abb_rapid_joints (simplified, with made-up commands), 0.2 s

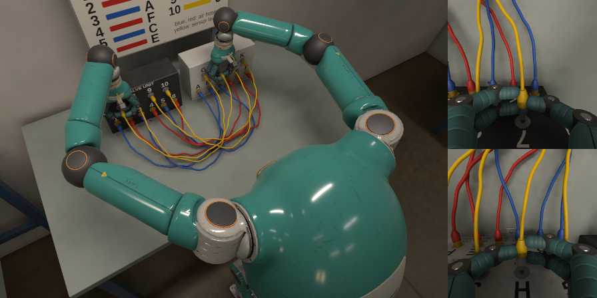R joints 109 44 -64 71 88 -98 -40, 603 -104 106, 4 1 -100, -3 100 0, 7, tips 0 -13 128, 12 10 130, -12 11 130. L joints 101 61 -59 74 88 -100 -59, 610 271 108, 4 0 -100, 7 100 0, 7, tips 0 13 129, 12 -11 131, -12 -11 131. Torso joints 414. Base. Camera -86 341 850, 46 -32 -83, -53 -85 3
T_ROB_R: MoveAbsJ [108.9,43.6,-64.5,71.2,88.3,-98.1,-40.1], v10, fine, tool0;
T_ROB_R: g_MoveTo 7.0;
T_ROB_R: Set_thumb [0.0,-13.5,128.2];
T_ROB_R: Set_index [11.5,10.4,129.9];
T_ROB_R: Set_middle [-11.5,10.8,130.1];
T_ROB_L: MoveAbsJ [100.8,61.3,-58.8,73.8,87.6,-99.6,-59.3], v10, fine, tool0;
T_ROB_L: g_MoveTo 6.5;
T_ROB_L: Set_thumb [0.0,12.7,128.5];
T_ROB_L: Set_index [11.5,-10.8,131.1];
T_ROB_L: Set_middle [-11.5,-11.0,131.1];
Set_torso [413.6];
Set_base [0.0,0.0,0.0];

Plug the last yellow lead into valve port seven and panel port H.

T_ROB_R: MoveAbsJ [109.1,43.1,-64.6,69.9,88.0,-98.0,-40.7], v30, fine, tool0;
T_ROB_R: g_MoveTo 0.0;
T_ROB_R: Set_thumb [0.0,-5.0,123.1];
T_ROB_R: Set_index [11.5,2.6,126.0];
T_ROB_R: Set_middle [-11.5,3.2,126.5];
T_ROB_L: MoveAbsJ [101.1,60.8,-58.8,72.9,87.2,-99.3,-59.6], v30, fine, tool0;
T_ROB_L: g_MoveTo 0.0;
T_ROB_L: Set_thumb [0.0,2.7,122.6];
T_ROB_L: Set_index [11.5,-1.0,125.9];
T_ROB_L: Set_middle [-11.5,-1.6,126.0];
Set_base [0.1,0.0,0.0];
